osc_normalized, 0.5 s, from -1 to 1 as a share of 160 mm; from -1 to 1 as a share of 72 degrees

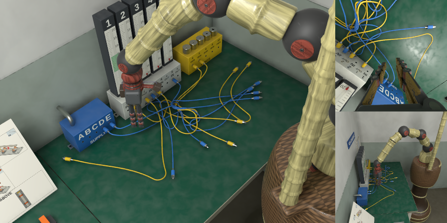R 539 434 119, 2 2 -100, -93 37 -1, 32. Base. Camera -404 604 1186, 64 -19 -74, -35 -93 -6

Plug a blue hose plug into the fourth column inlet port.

[-0.229, -0.331, 0.000, 0.001, -0.001, 0.517, 0.52, 0.000, 0.000, 0.000]
